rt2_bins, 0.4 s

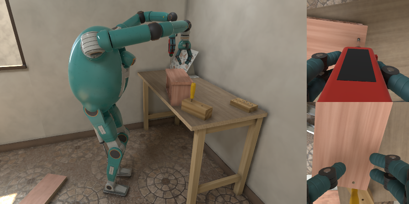R 516 117 1045, 2 1 -100, 93 37 2, 30, tips 0 -24 146, 12 23 147, -12 23 147. L 430 334 1094, 0 -3 -100, -20 98 -3, 35, tips 0 25 144, 12 -26 146, -12 -26 146. Base. Camera 407 -1202 1325, -7 91 -41, 100 8 1

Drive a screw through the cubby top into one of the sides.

0 128 128 128 128 128 128 193 128 128 128 128 128 128 128 128 128 128 128 120 128 128 128 215 128 128 128 128 128 128 128 128 128 128 128 128
